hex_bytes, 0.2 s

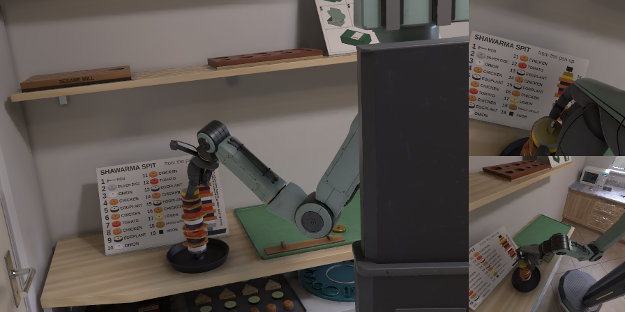R -183 515 1422, -36 93 3, 2 -3 100, 29, tips 22 24 129, 22 90 131, 8 54 77, -13 51 68. Base. Camera 1617, -3 28 96, 100 9 0

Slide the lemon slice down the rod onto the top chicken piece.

8028007F8800800800BBF8007EC7FD7FD818811800800800800800800800800800
